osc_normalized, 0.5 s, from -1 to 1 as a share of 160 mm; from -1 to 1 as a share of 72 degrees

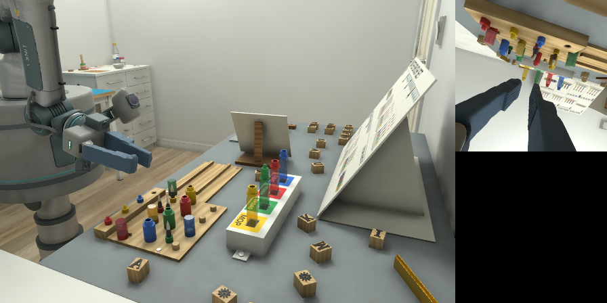R 511 -144 108, 96 0 -28, 0 100 1, 19. Base. Camera 915 -613 336, -40 85 -34, 91 42 -2

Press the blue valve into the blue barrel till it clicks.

[-0.056, -0.010, -0.246, 0.000, 0.000, 0.000, 0.57, 0.000, 0.000, 0.000]
